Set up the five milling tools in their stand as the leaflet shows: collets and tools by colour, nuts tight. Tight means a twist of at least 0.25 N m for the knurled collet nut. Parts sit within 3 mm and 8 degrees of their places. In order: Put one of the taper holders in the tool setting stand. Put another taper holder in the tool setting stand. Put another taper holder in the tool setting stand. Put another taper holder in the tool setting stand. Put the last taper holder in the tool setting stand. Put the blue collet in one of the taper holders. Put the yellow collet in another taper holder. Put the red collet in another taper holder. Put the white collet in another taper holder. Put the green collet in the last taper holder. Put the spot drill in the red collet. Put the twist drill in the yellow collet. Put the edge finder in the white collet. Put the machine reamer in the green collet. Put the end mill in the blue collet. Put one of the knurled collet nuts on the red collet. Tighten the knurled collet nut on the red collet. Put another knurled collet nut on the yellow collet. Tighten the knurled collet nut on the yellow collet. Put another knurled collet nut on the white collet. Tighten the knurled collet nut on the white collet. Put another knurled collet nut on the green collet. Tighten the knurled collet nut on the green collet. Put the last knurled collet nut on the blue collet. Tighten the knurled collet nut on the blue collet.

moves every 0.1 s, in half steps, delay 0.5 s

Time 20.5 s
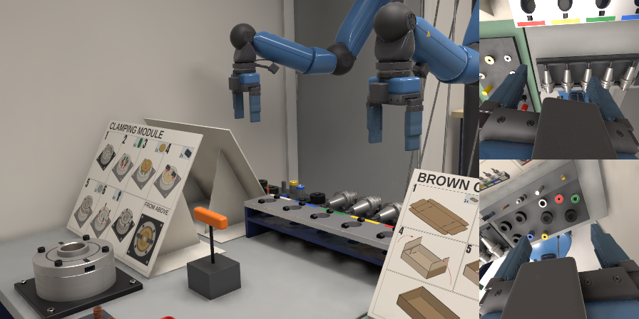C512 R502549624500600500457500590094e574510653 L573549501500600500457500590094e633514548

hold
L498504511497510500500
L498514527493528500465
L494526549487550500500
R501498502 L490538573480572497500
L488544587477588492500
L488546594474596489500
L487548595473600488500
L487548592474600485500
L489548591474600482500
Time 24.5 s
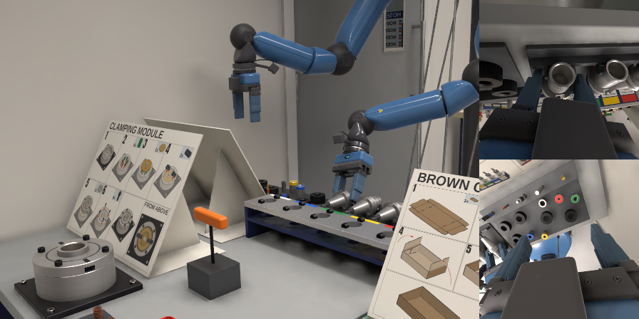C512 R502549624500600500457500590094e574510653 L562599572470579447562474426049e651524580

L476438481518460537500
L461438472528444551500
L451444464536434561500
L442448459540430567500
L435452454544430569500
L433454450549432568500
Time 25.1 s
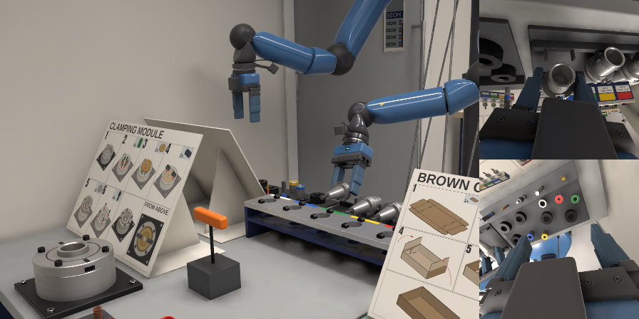C512 R502550624500600500457500590094e574510653 L560590571468579448572485433049e654524579

L432456449552436566500
L430456447555436564500
L433456448557436562500
L433456448560438563500
L433456450561440562500
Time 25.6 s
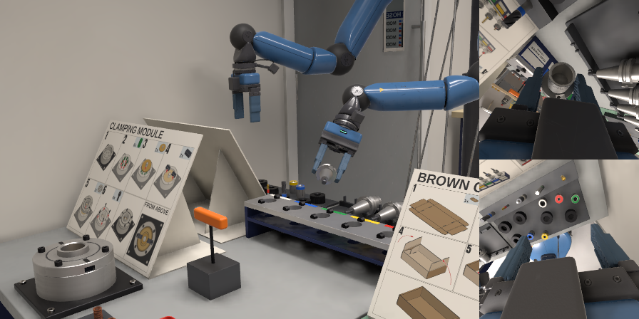C512 R502550624500600500457500590094e574510653 L545577559453575453586552496049e651524577

L433458450564444562500
L438464454567448560500
L452476466568452551500
L466488478562460539500
L479498488546470525500
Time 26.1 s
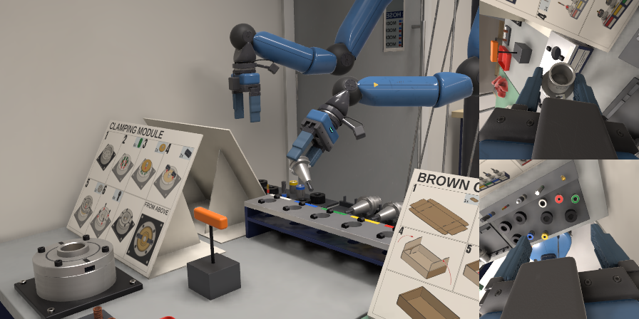C512 R502550624500600500457500590094e574510653 L523564543435564459516564576049e641522573

L489498496531482514500
L498498501515492506500
hold
hold
L501496502
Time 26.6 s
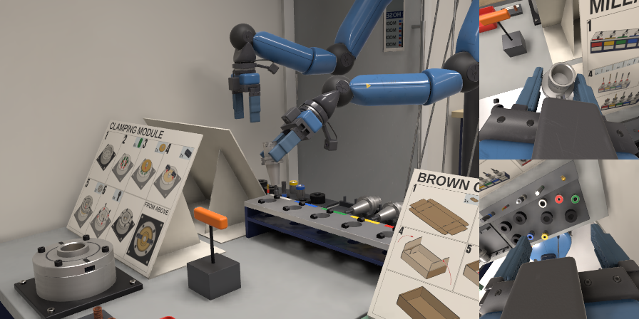C512 R502550623500600500457500590094e574510653 L511560534426557465464511593049e633518569

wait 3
L501494502
hold
hold
L501500502
L503516500
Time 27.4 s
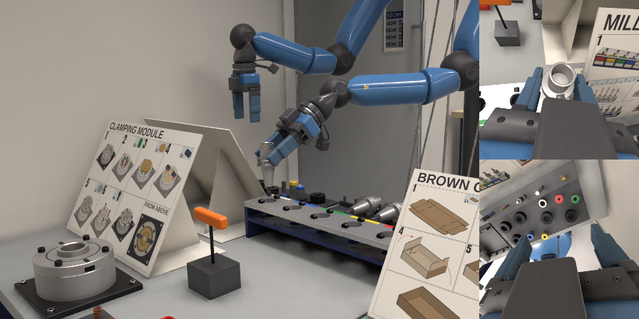C512 R502550624500600500457500590094e574510653 L510560534426557466458500591049e632518569

L503536500
L503558500
L501570502
L502562503
L502542503
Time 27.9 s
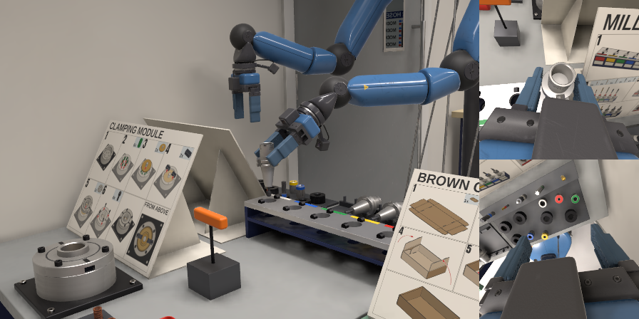C512 R502550624500600500457500590094e574510653 L510562534425557466459500591049e632518569

L504528502
L504522502500500500510
hold
hold
hold
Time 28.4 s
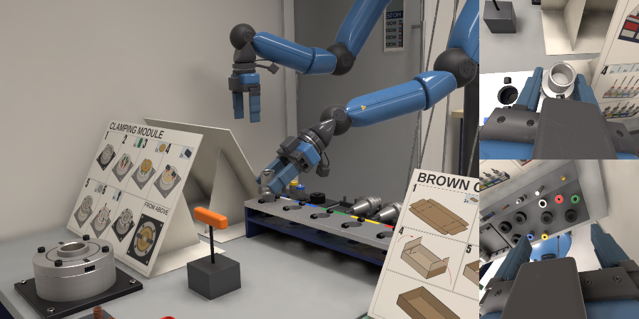C512 R502550623500600500457500590094e574510653 L510579534425557466459500591049e628516568

hold
L503504500
hold
hold
hold
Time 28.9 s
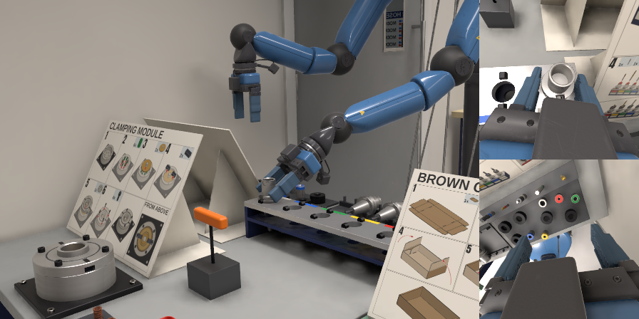C512 R502549624500600500457500590094e574510653 L510581534425557466459500591059e626515568

hold
hold
L500500497
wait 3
L509490506
L520480510
L531472514
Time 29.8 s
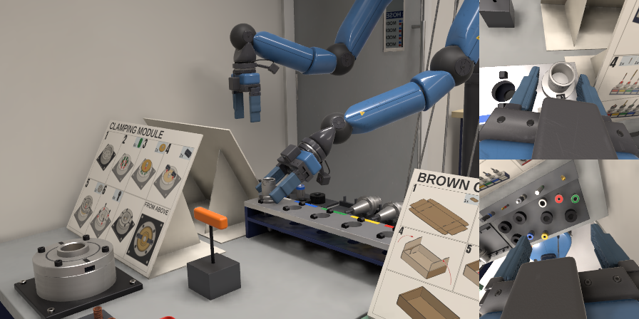C512 R502549624500600500457500590094e574510653 L510581534425557466459500591059e626515567

L544466519502498499500
L566474528505492494500
L585490536508488491500
L597508539510486490500
L606520541510484487500
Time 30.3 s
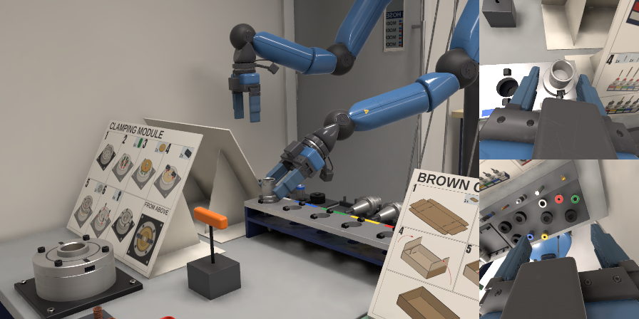C512 R502550624500600500457500590094e574510653 L514578536425557466459500591059e633519569

L607526539511484484500
L606530541511486484500
L607532542510488483500
L606532541508488484500
L596528535506488485500
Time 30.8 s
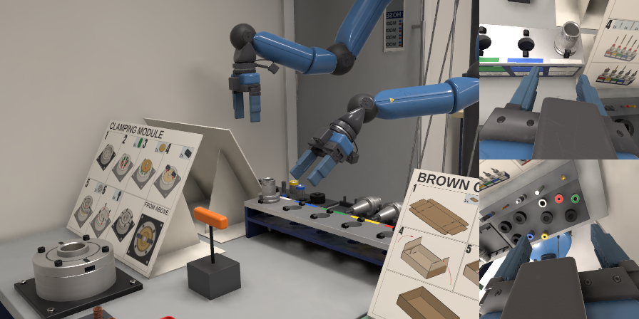C512 R502549624500600500457500590094e574510653 L541577547436568463447497585059e655525574

L583524530506490485500
L560520523504494489500
L538514514502496493500
L518506507
hold
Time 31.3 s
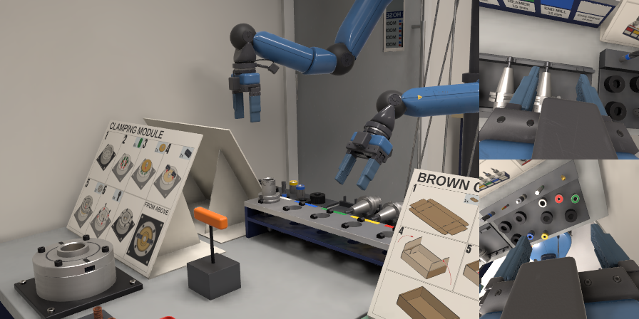C512 R502549624500600500457500590094e574510653 L567584557450578463439498579059e675525575

hold
L496516498
L494532495502500499500
L492540493
L490542493
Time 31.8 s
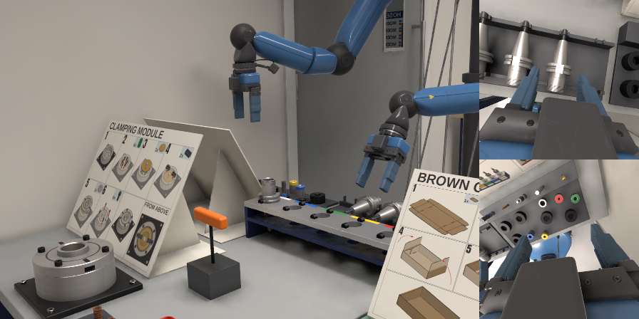C512 R502549624500600500457500590094e574510653 L576587560456582463436500577059e681524574

L492538493
L495528496500500500460
L497514500500500500460
L500504500500500500460
hold
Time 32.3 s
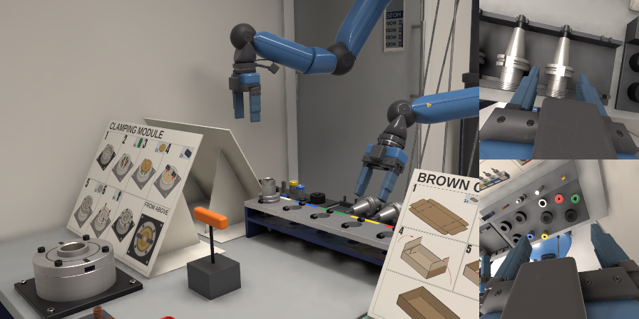C512 R502549624500600500457500590094e574510653 L574596559456582463436500577059e677525574

L502498499500500500460
L502498499500500500490
L500496500500500500490
L500480500500500500490
L500458497501496502500
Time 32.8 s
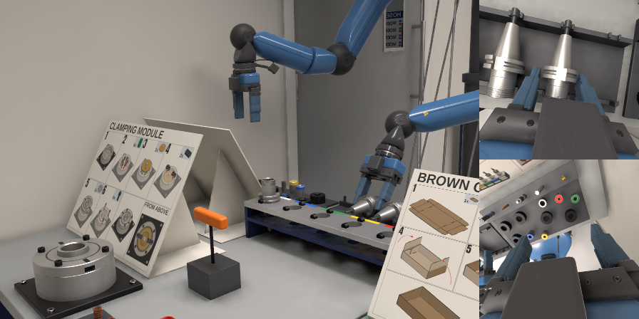C512 R502549624500600500457500590094e574510653 L574600558456582463436500577048e675525575

L494442482511478512500
L490434463521458522500
L486436441531436532500
L481442422540422540500
L480446410543416548500
L481448404543416550500
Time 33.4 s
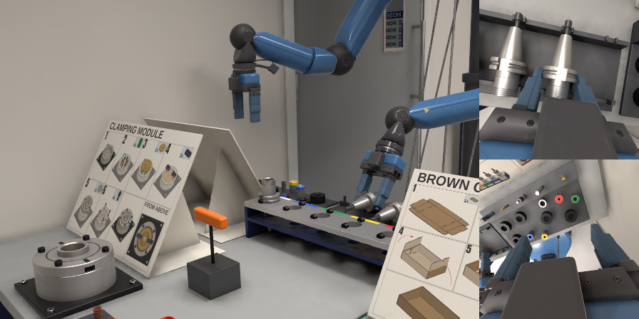C512 R502550624500600500457500590094e574510653 L574594557457582464433498574048e677525575

L480452397543418550500
L479454393544420552500
L479456388542420553500
L482456386544420555500
L482454386544424559500
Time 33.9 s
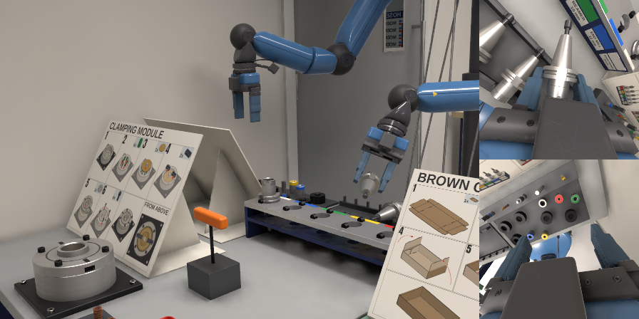C512 R502550624500600500457500590094e574510653 L569578537453580463413452508048e674525577

L483454388542428563500
L485458391543432568500
L489462396543436570500
L497476407544440562500
L505492424544450549500
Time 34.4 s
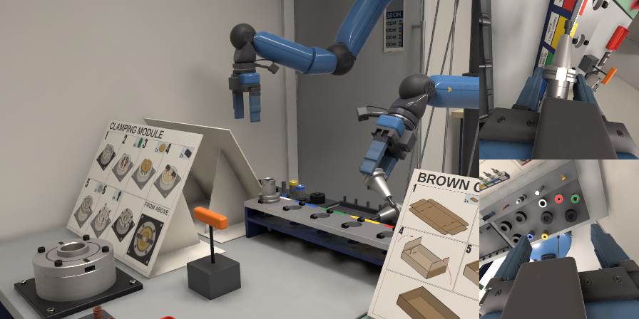C512 R502549624500600500457500590094e574510653 L563567506445572457470435430048e663525572

L507502450537464532500
L504504472528478517500
L503502490516490508500
hold
hold
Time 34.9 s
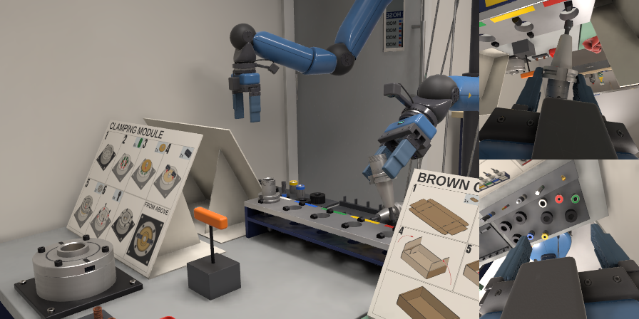C512 R502549623500600500457500590094e574510653 L561559477436556447550479416048e655524563

hold
hold
hold
hold
L500496503
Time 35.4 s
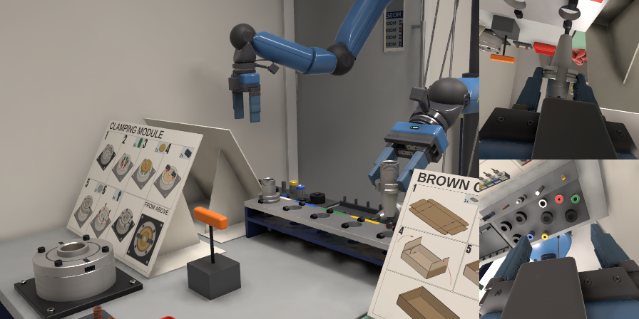C512 R502550623500600500457500590094e574510653 L562560471437558448563501423048e653523561

hold
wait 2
L503514500498498501500
L503536500
L501558502
L501568502
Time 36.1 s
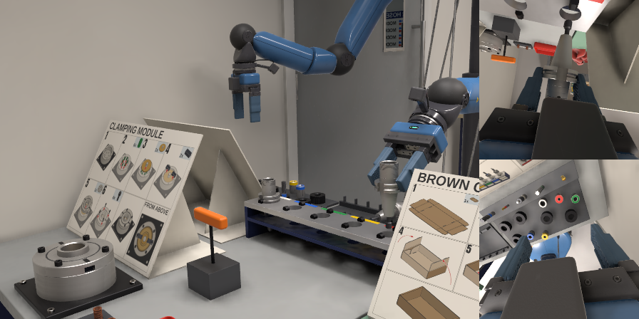C512 R502550623500600500457500590094e574510653 L561560472437557448563500423048e653523561

L502560503
L502542503
L501528502
L501520502500500500510
L503510500
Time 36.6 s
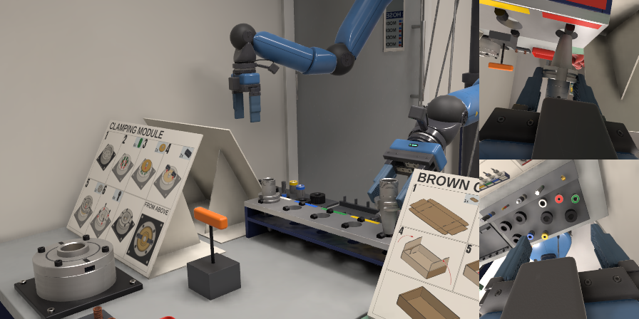C512 R502549623500600500457500590094e574510653 L561573472437557447564500423048e652523559

hold
hold
hold
hold
hold
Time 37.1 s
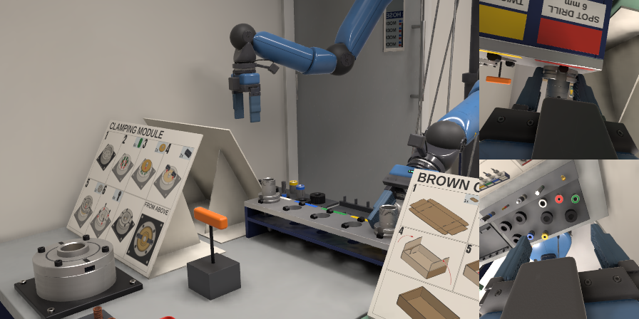C512 R502549624500600500457500590094e574510653 L561581472437557447564500423048e651522558

hold
L510488510
L522476519499502498500
L530468530495506494500
L534466539489512488500
L531476552474528472500
L527488562459544456500
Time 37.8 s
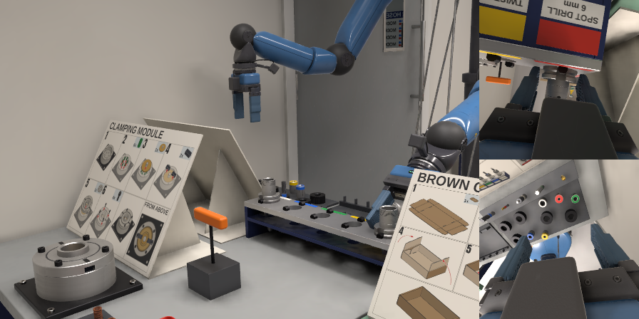C512 R502550624500600500457500590094e574510653 L562581472437557447564500423058e652523559

L523498568453556448500
L523506570451562444500
L524512575448564444500
L522516579449566446500
L520518580452568446500
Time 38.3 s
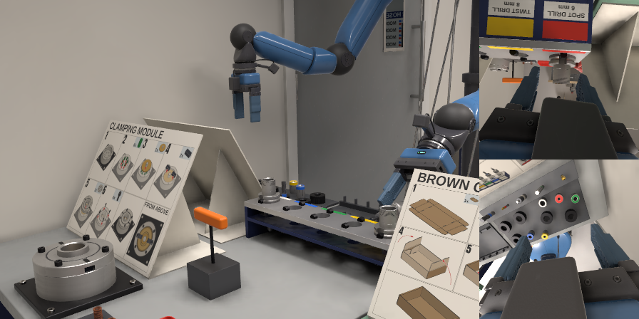C512 R502549624500600500457500590094e574510653 L570573483438560449549478415058e663525571

L517520580452568446500
L517520580453570448500
L519520576454572449500
L521518574457574450500
L521518574457574450500
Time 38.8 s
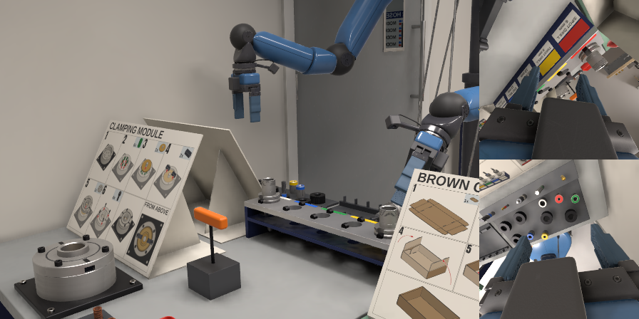C512 R502549624500600500457500590094e574510653 L577577506444569455465430438058e674525580

L521518574457576452500
L520518573460576453500
L519518566465570456500
L518518557471562464500
L513512540479546476500
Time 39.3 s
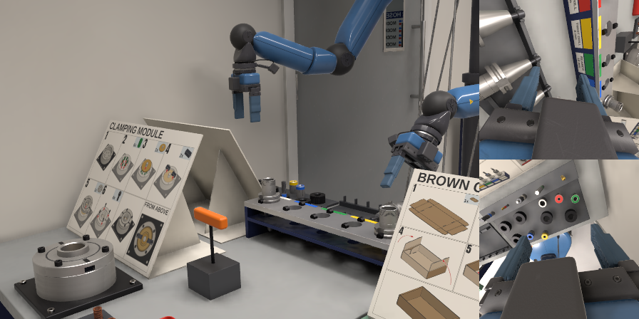C512 R502549624500600500457500590094e574510653 L582581526449576459416446505058e684523583

L508508527488528484500
L504504512494514492500
hold
hold
L496514498
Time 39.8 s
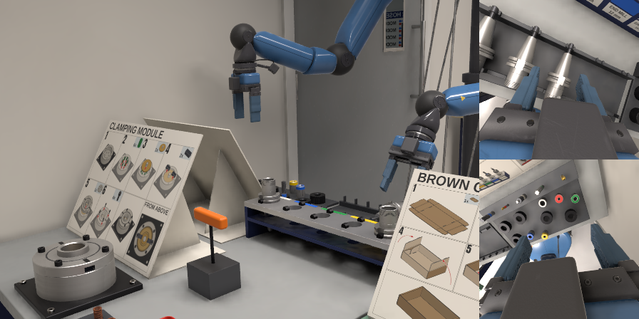C512 R502549624500600500457500590094e574510653 L587586543455581463429493570058e691522579

L494532495
L492540493
L490540493
L492536493
L495528496500500500460
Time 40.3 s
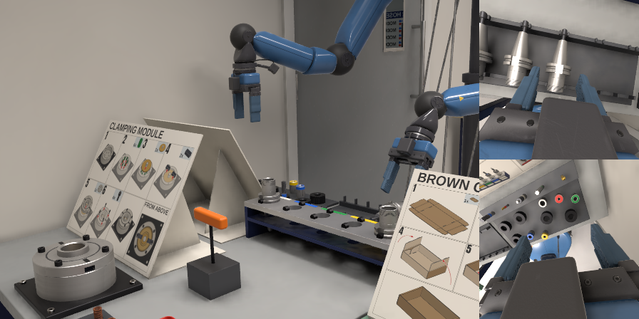C512 R502549624500600500457500590094e574510653 L588587546456582464436500577058e691522579

L499516498500500500460
L500504500500500500460
hold
L500498500500500500460
L500500500500500500490
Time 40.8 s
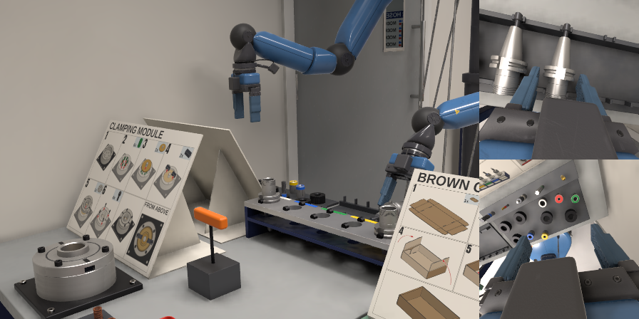C512 R502549624500600500457500590094e574510653 L585599544456582463436500577058e686523578

L500496500500500500490
L500480500500500500490
L497458500496504498500
L485444494484522492500
L470436487471542484500
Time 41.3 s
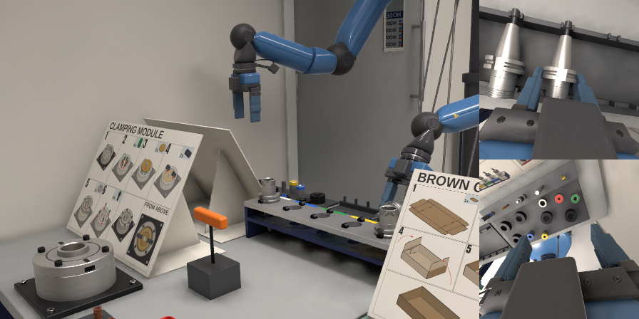C512 R502549624500600500457500590094e574510653 L585599544456582464436500577048e685524578

L452436479458562477500
L438440471446576471500
L428446467439580468500
L424450465438580467500
L421452465436578465500
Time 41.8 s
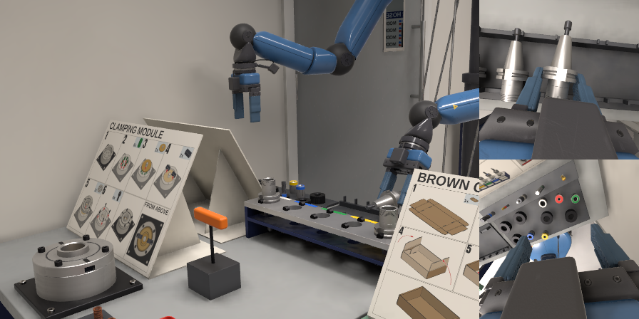C512 R502549624500600500457500590094e574510653 L582589542455581462450513586048e685524578

L416454465435576466500
L418456467434574465500
L419456466431572462500
L420456467430570460500
L422456469428568461500
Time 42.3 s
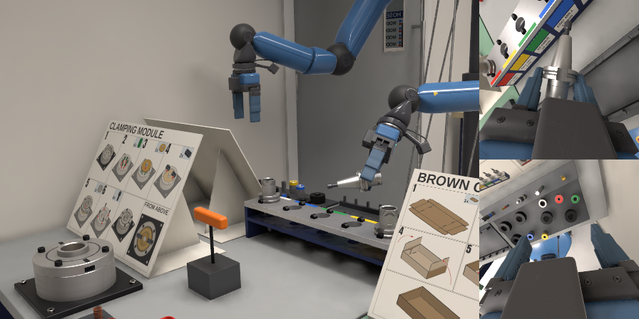C512 R502550623500600500457500590094e574510653 L562575533448573455528564571048e671525576

L424458469426566461500
L427464472427562460500
L440476480434556459500
L456490488446550458500
L475498496462536466500
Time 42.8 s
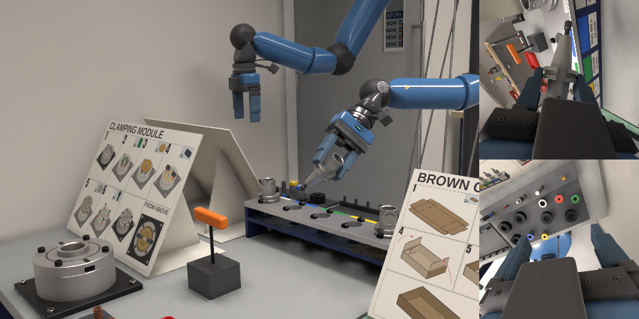C512 R502550624500600500457500590094e574510653 L539564523440562449577562486048e652524572

L488502501478524477500
L497502502489512488500
hold
hold
L502514503500500500500
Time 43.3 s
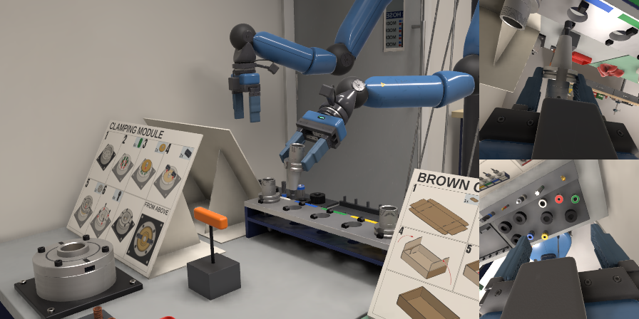C512 R502550623500600500457500590094e574510653 L524559518436556447568508427048e639521568

L504538502
L503558500
L501568502
L502558503
L502542503
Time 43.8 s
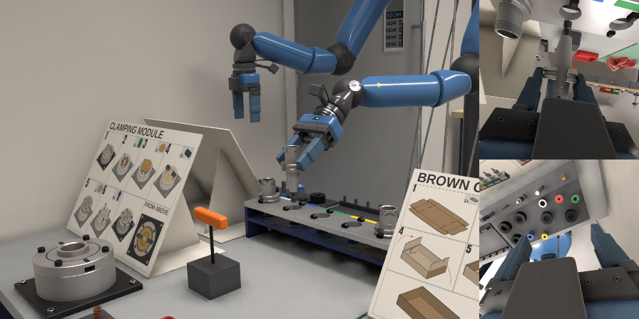C512 R502549624500600500457500590094e574510653 L523562518437557448564500423048e638520568

L501528502
L501522502500500500510
L504512502
hold
hold
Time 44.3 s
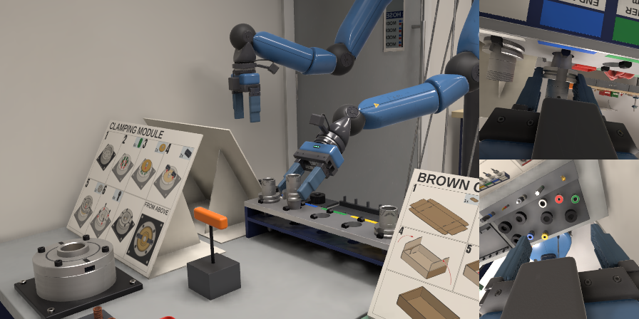C512 R502550623500600500457500590094e574510653 L523578518437557448564500423048e634519567

hold
hold
hold
hold
L502500499
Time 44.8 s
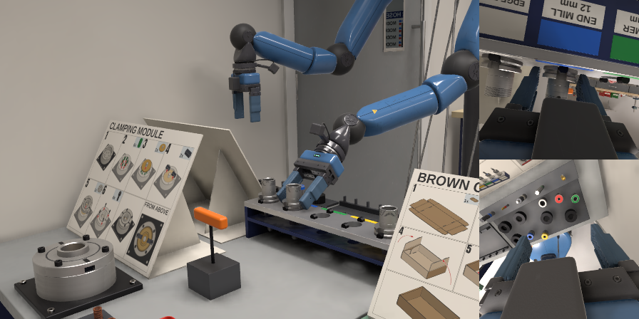C512 R502549624500600500457500590094e574510653 L524581518437557448564500423058e633518567

hold
hold
hold
L510488507
L522476516
L536468525
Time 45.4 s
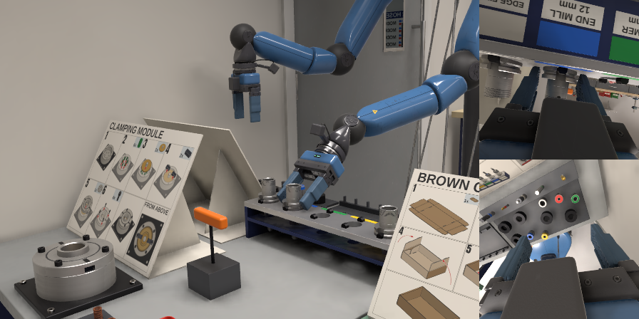C512 R502549624500600500457500590094e574510653 L524581518437557448564500423058e633518567

L552464529502500499500
L578478527505498494500
L602496523510498490500
L616512518510500487500
L620522513510500487500
L620528510510500487500
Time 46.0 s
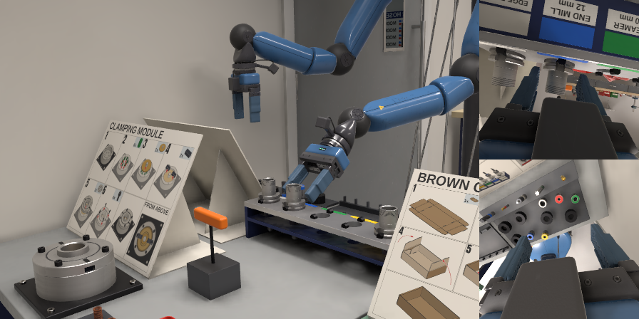C512 R502550624500600500457500590094e574510653 L530576522437558448564500423058e645522570

L622532509509502486500
L622532509511502484500
L619530508512500486500
L610526510510498487500
L596522508507498490500
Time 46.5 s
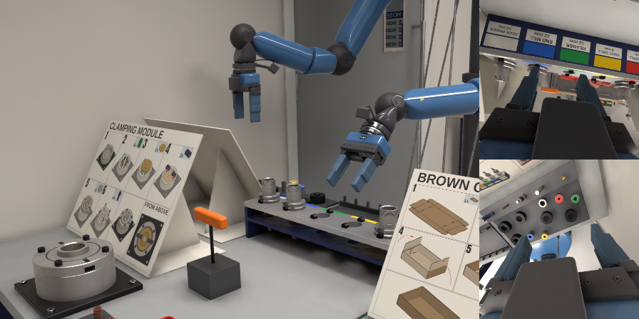C512 R502549624500600500457500590094e574510653 L559577528443568454564501423058e671525576

L571516504506498491500
L544510502504498495500
L521506502
hold
hold
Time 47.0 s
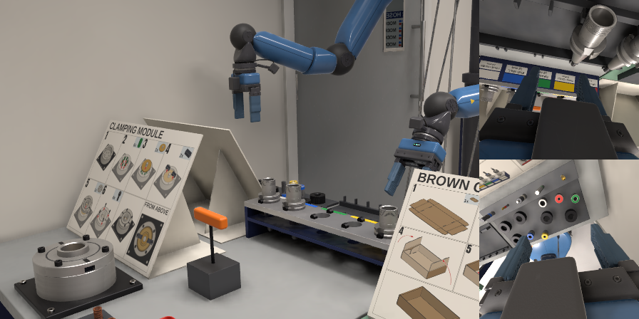C512 R502549624500600500457500590094e574510653 L594586531453580462564500423058e691521587

hold
hold
L499516498
L495532496500500497500
L494540495
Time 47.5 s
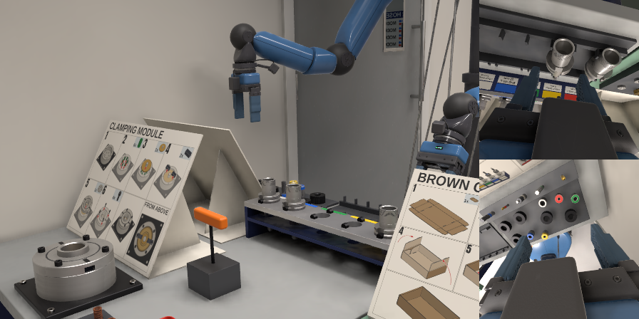C512 R502549624500600500457500590094e574510653 L600587531456582463564500423058e694520590

L492542493500500500500
L494536495
L496528495500500500460
L498514497500500500460
L500504500500500500460
L501500502
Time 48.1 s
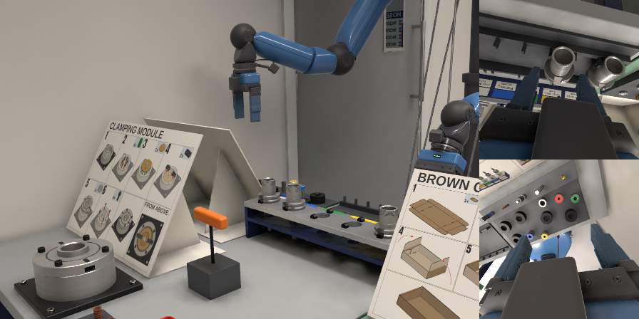C512 R502549624500600500457500590094e574510653 L599594530457582463564500423058e690521588

L501500502500500500460
L500498500500500500490
L500496500500500500490
L500480500500500500490
L499460498502496503500
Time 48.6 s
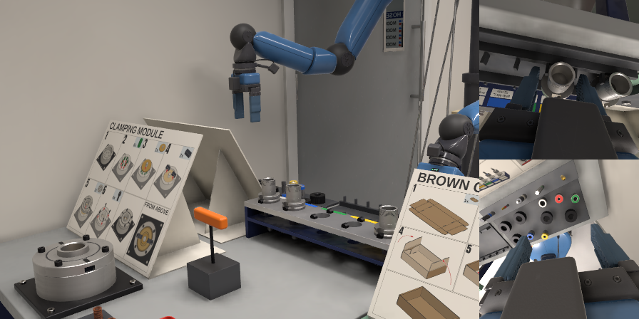C512 R502549624500600500457500590094e574510653 L598600529456582463564500423049e688522587

L487446490508480514500
L477440482518458527500
L463436470528438541500
L453440460536426551500
L447446452539424556500
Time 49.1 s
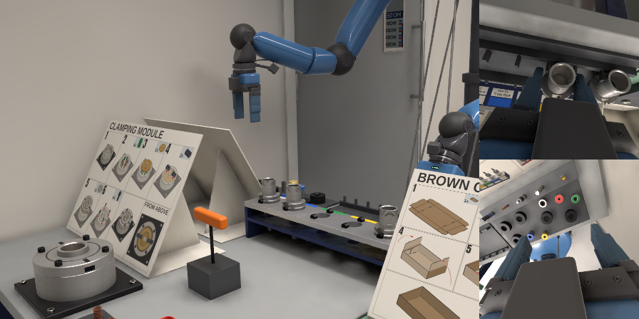C512 R502550623500600500457500590094e574510653 L598596529457582463565501424048e689522588

L444448449542424559500
L439454446544424559500
L435456444547426560500
L437456442550428560500
L438458444553430560500
